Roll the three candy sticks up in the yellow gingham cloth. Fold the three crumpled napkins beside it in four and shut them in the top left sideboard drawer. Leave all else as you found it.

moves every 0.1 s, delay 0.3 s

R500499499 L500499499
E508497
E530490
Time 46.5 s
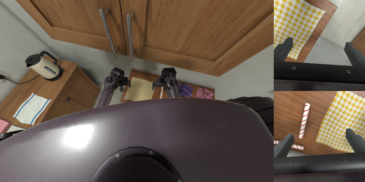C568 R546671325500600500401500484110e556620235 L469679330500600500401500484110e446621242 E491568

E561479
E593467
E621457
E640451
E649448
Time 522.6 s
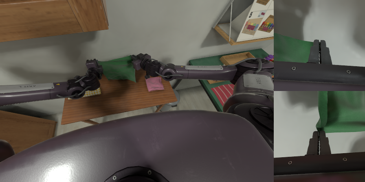C563 R491613371443532576420500440002e604568303 L434613360480532593494405532002e380550267 E488563

R507526468e500511494 L506526468497499500500e508524505
R507527469499501499500 L505526468497499499500e508528503
R506526470 L506526469497500499500e506529498
R506525470499500499500 L506526470496500499500e506531493
R506526470498500498500 L506526471496499499500e505533488
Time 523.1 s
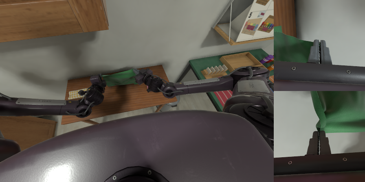C563 R495628355443533575420500440002e605574299 L437628343481540590492408539002e382561269 E488563

R506526471498500498500 L506525471496499499500e504531484
R506525472 L505525471496500500500e503529481
R506524472498500499500 L505523472496500500500e502526478
R506522472498501498500 L505521472496500499500e502523476
R506518474499501498500 L505518473496500499500e501520476
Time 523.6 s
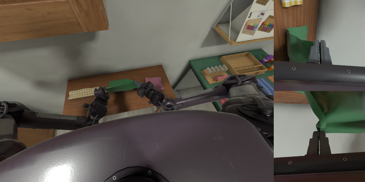C563 R498644337444537574420500440002e604583295 L441644326482548586490412547002e386581262 E488563

R506516474498500498500 L505516474496500499500e501517478
R505514475 L505514475496500499500e501514478
R505514476498500498500 L505513475495500499500e502512478
R506513476 L505512476495500499500e502510479
R505511477498501499500 L505510477496500499500e502509480
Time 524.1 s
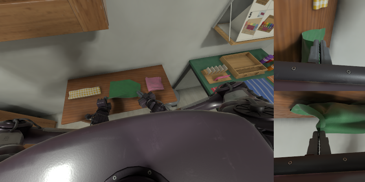C563 R501654325445541573420500440002e602588292 L443654313483554582489416553002e386591252 E488563

R505510477498501498500 L505509477496500499500e502508481
R505508478498500498500 L504508478496500499500e502506481
R505506480 L504506480496500499500e501505482
R503503488499500499500 L502503487e501503489
R501500495
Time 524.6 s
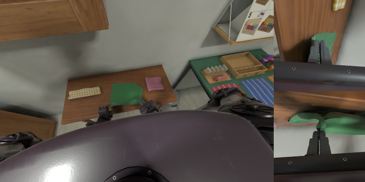C563 R504661311446546571420500440002e601594287 L446660299484562577487422561002e388597238 E488563

hold
hold
R497484510501501500500 L497484509502500501500e497497495
R494468520502501501500 L494469519504500501500e495495489
R493463524502500501500 L493464523504499501500e493495488
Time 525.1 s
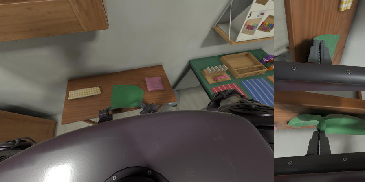C563 R505661308446547570420500440002e601595286 L447661296484564575487423563002e388598235 E488563

R492464524502500501500 L493465524505500501500e496496490
R493464524502500502500 L493465525505500501500e497496491
R493465524502500502500 L493466525505500501500e498498492
R493466525502500501500 L494467525505500501500e499499496
R494467526502500501500 L494468526505500501500
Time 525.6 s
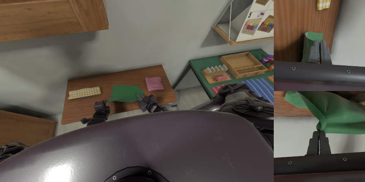C563 R501645319446544572420500440002e604588290 L443646307483559579488419557002e386596230 E488563

R494467528502500501500 L494468528505500501500
R494467529502500501500 L494467529505500501500
R494466530502500501500 L493467530505500501500
R494465531502500501500 L493467531505500501500
R494466531501500501500 L494467531505500501500
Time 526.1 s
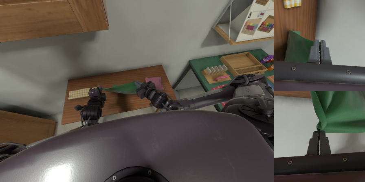C563 R497627334445540573420500440002e607578294 L440628322482551584490414550002e385595230 E488563

R494468531501500501500 L494468531505500500500
R494470531502500501500e499483509 L494471531505500500500
R494473530e497485510 L495474529504501501500
R494477528501500501500e496490509 L495478527504501501500
R495481526501500501500e495492509 L495483525505500500500
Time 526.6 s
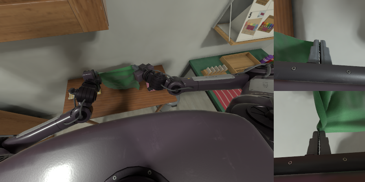C563 R493609352444536575420500440002e610568296 L436610340481543588491410542002e382590236 E488563

R496484524501500501500 L495488524504500500500
R496486523501500501500 L496489524503500501500
R495488522 L496491522503500501500
R495490522501500500500 L496492521503500500500
R496490520502500501500 L496493520503500500500
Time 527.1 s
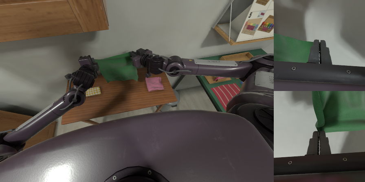C563 R490597368443533575420500440002e607562302 L432600357480536591493407535002e384592241 E488563

R497491518 L497494518503501501500
R497494514 L497495515504501501500
R498496511501500500500 L497496512
R498497509e494497506 L498498509502500500500
R498498507 L499499506
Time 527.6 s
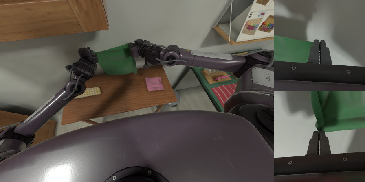C563 R488593379443531576420500440002e603562305 L430597367480531593494405531002e387594245 E488563

R499499505 L499500504
R500500502 L499498503
hold
R500499499
R500499499
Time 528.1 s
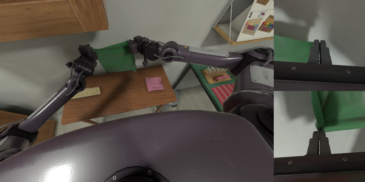C563 R487593383443531576420500440002e601561307 L429596372480529594494404528002e389595248 E488563

hold
hold
hold
hold
hold
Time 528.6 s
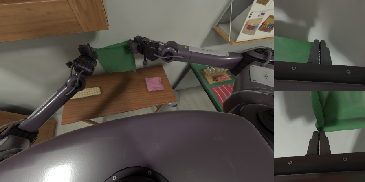C563 R487592384443531576420500440002e601561307 L429596372480529594494404528002e389595248 E488563

hold
hold
hold
hold
hold
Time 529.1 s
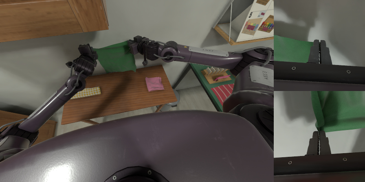C563 R487593384443531576420500440002e601561307 L429596372480529594494404528002e389595248 E488563

hold
R500509496 L500510496
R500520494 L500520493
R500522490 L499522490
R500519487 L500518487
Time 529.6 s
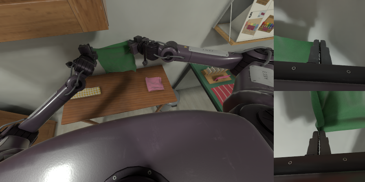C563 R487594383443531576420500440002e601562307 L429598372481529594494404528002e389595247 E488563

R502516480 L502515480499500500500
R503514474 L503513473498499500500
R504513468e505504494 L504512467498499500500
R505513466 L504512465498500500500
R504516467500500500500 L504515467497500499500
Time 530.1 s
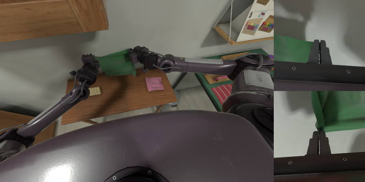C563 R487604376443531576420500440002e601566305 L430608364481530593494405530002e387595243 E488563

R504521469499500500500 L505519469497500499500
R505524470499500499500 L505523470497500500500
R505526471499500499500 L505525470496499500500
R505528470499500499500e497513497 L505527470496499499500
R505529470499500499500 L506528470496500499500
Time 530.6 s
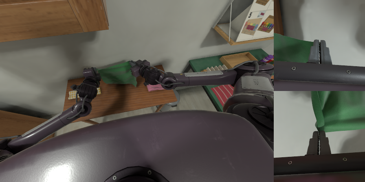C563 R490615357443532576420500440002e605571301 L432618345481536591493407535002e384593233 E488563

R505530471499500499500 L506528470496500499500e501501490
R506532470498501498500 L506530469495500499500
R507533470498501498500 L506532469494500499500
R506534470498500498500 L507532469494500499500
R506532471498500498500 L507529470494500499500
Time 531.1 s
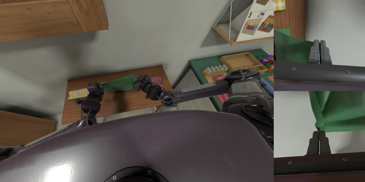C563 R492630343443535575420500440002e603578299 L435632331481543588491410542002e385595227 E488563

R506528473498500498500e494514495 L506526472494499499500
R506525474497500498500e494512495 L505523473494500499500
R505522475e495513493 L505520474495500499500
R505520475498500499500e495513492 L505518475495500499500
R505518476498500498500e496511493 L505517476495500499500
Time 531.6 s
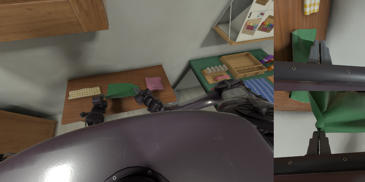C563 R496649326445541573420500440002e600589294 L439650313482554582489416553002e387596220 E488563

R505516477 L505515476496500499500
R505515478498501499500 L505513477496500499500
R505513479498501498500 L504511478495500499500
R504510482498500498500 L504509481496500499500
R502506489 L502505489498500500500
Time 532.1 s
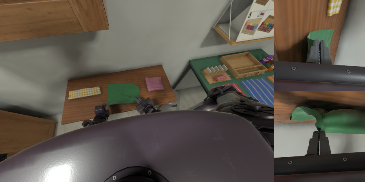C563 R498659314446545571420499440002e597596289 L441659301484561578487421560002e388597216 E488563

L501502496
R501500499
hold
L500499499
hold
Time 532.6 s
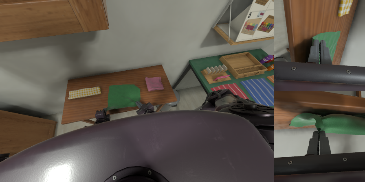C563 R499662309447547570420500440002e597598287 L442662296484564575487423563002e388597214 E488563

R500491504501498500500 L499491505
R500476513501494501500 L498477515502499501500
R500466520501491501500 L498467523504499501500
R500464523502490502500 L498465525505500501500e496498512
R500464522502490502500 L497465525505500501500
R499464522502490502500 L496466525505500501500
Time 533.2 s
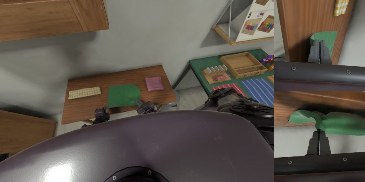C563 R499655313442546568424500435002e603589290 L442655300483562576487422561002e388597216 E488563

R498465522502490502500 L495467525505500501500
R498466523502490501500 L495467525505500501500
R497466524501489501500 L495468525505500501500
R496467524500488501500 L495468525505500501500
R496467524500487500500 L494468525505500501500
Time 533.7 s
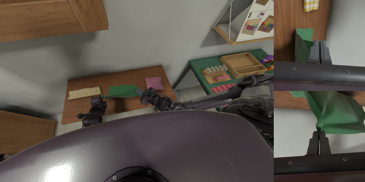C563 R498636325429541557437500422002e614569290 L440637314482555582489417554002e386596222 E488563

R496466524500486500500 L495467525504500501500
R496466525500486501500 L495467525504500501500
R496467526500486501500 L495468525505500501500
R495469526501486500500e493488513 L494470525505500501500e494492513
R495471525501486500500e490490517 L494472525505500500500
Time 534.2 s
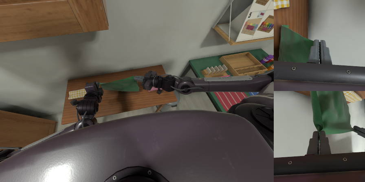C563 R496620337418540541455500411002e618559288 L437621328481548586490412547002e385595228 E488563

R495474525500486501500e487492520 L495476525505500500500
R495478524500487501500 L495481524505500501500
R495482524501488501500 L495485524504500501500
R494485526501488500500 L495488525504501501500
R494488527500489500500 L495491526504501501500
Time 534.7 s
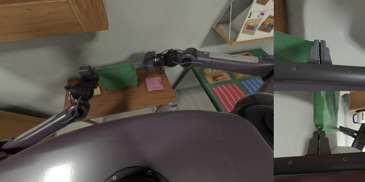C563 R493604352409538518480500402002e614553295 L434605342481540589491409539002e383592234 E488563

R494489527500490500500 L495492526504500500500
R495491524500490500500 L495493523504500500500
R496493518501490500500 L496495518504500501500
R497496512501492500500 L498496513503500501500
R498498508500495500500 L499498508
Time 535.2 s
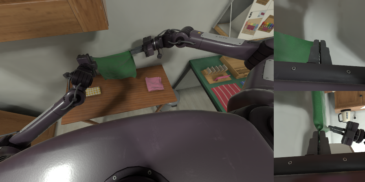C563 R490596367407537498502500400002e603551307 L431599357480534592493406533002e387596238 E488563

R499499505500497500500 L499499504501500500500
R499499503500498500500 L499499502
R500499501500498500500 L500499501
R500499499 L500500500
L500500499
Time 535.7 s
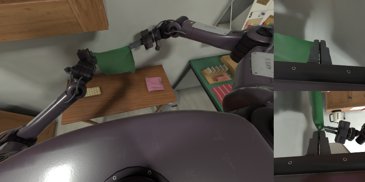C563 R488595374408537485516500401002e593549314 L429597364480529593494404529002e389597242 E488563

hold
hold
hold
hold
hold
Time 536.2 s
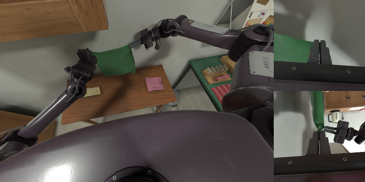C563 R488594375408537484517500402002e592549315 L429597365480529593494404529002e389597242 E488563

hold
hold
hold
hold
hold
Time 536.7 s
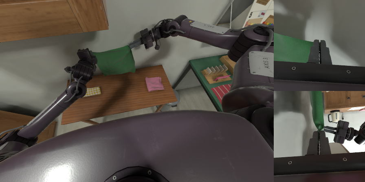C563 R488594375408537484517500402002e592549315 L429597365480529593494404529002e389597242 E488563

hold
hold
hold
hold
R504500496501500499500 L504500495499502499500
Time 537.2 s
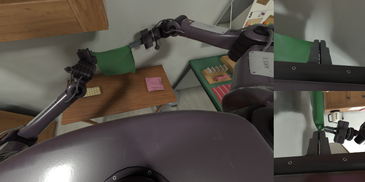C563 R488594375408537484517500402002e592549315 L429597365480529593494404529002e389597242 E488563

R507501492501500498500 L507500490498503499500
R508500489501500497500 L508500486497503499500
R507501485500500497500 L508500484497504498500
R506501480500500497500e510493493 L507500480496506496500
R506502475501501496500 L507501475494509494500
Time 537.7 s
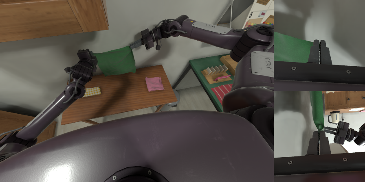C563 R490595373409538484517500401002e594548314 L431598363482531593494405530002e389597240 E488563

R506502470501501495500 L507502468493510493500
R507502465501501495500 L506504464493510493500
R508502463501501496500 L505504463493509494500
R508502464500500496500 L506504464493510494500
R507503468500500495500 L506503468493510494500
